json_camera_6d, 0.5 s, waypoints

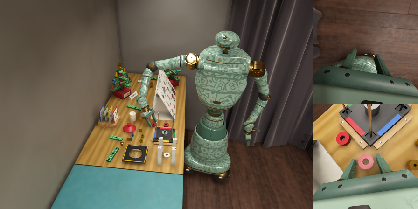R -28 155 1826, 44 88 18, -61 44 -66, 58. L 837 348 2081, 20 82 54, -27 58 -77, 54. Base. Camera 1954, 0 -83 -56
{"right": {"position": [-0.028, 0.155, 1.826], "rotation": [0.659, -0.186, -0.728, -0.606, 0.442, -0.661], "gripper": 0.058}, "left": {"position": [0.837, 0.348, 2.081], "rotation": [0.944, -0.007, -0.331, -0.266, 0.579, -0.771], "gripper": 0.054}, "base": [0.000, 0.000, 0.000]}

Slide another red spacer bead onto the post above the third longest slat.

{"right": {"position": [-0.028, 0.155, 1.826], "rotation": [0.664, -0.188, -0.724, -0.599, 0.445, -0.666], "gripper": 0.032}, "left": {"position": [0.837, 0.348, 2.081], "rotation": [0.944, -0.006, -0.330, -0.266, 0.577, -0.772], "gripper": 0.054}, "base": [0.000, 0.000, 0.000]}
